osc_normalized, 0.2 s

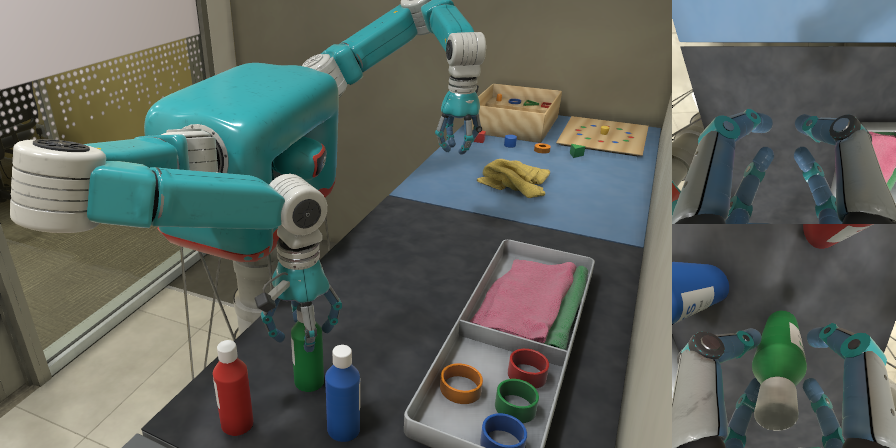R 302 -371 907, 1 -1 -100, -63 78 -1, 57, tips 0 -35 123, 36 0 123, 0 35 123, -35 0 123. L 394 250 999, 0 0 -100, 77 64 0, 32, tips 0 23 123, 23 0 123, 0 -23 123, -23 0 123. Base. Camera 630 -990 1465, -35 81 -47, 92 39 -2

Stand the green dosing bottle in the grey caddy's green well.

[-0.001, -0.002, -0.039, 0.000, 0.000, 0.000, 0.22, 0.000, 0.015, 0.001, -0.018, 0.000, 0.002, 0.000, -0.018, 0.002, 0.020, 0.000, 0.000, 0.000, 0.000, 0.000, 0.000, 0.000, 0.000, 0.49, 0.000, 0.000, 0.000, 0.000, 0.000, 0.000, 0.000, 0.000, 0.000, 0.000, 0.000, 0.000, 0.000, 0.000, 0.000]
